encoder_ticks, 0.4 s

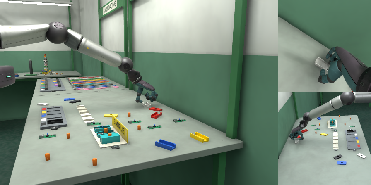R joints -46 84 -43 45 55 27 -9, 711 380 16, 0 0 -100, 95 32 0, 27, tips 16 18 107, 16 76 107, 6 43 74, -10 40 66, -22 39 59. Torso joints 746. Base. Camera 728 -808 302, -5 98 -19, 100 5 -1
1523,3004,1559,2554,2674,2359,1944,27,16,18,107,16,76,107,6,43,74,-10,40,66,-22,39,59,746,0,0,2048

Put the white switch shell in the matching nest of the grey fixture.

1528,3024,1558,2534,2672,2356,1956,20,16,23,106,16,72,106,6,44,74,-10,40,65,-21,39,59,746,0,0,2048
